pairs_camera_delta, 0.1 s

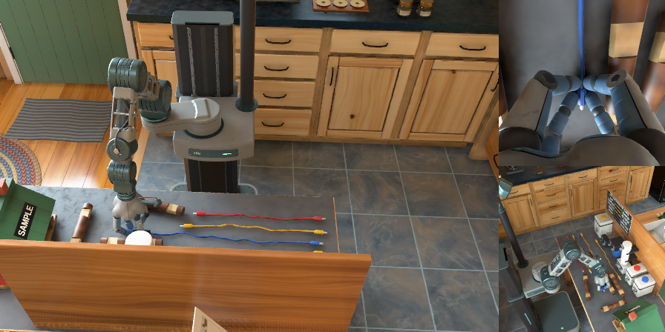R -391 214 1688, -2 76 65, -76 41 -50, 18, tips 0 -16 158, 16 0 157, 0 21 158, -21 0 157. Base. Camera 1401, 1 -68 -73

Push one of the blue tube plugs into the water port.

position x=+0 y=+0 z=+1 rotation rx=+0.0 ry=+0.0 rz=-0.1 grip=-5 thumb thumb_x=+0 thumb_y=+5 thumb_z=+0 index index_x=-5 index_y=+0 index_z=+0 middle middle_x=+0 middle_y=-1 middle_z=-1 ring ring_x=-1 ring_y=+0 ring_z=+0 | base forward=+0 left=+0 turn_left=+0.0
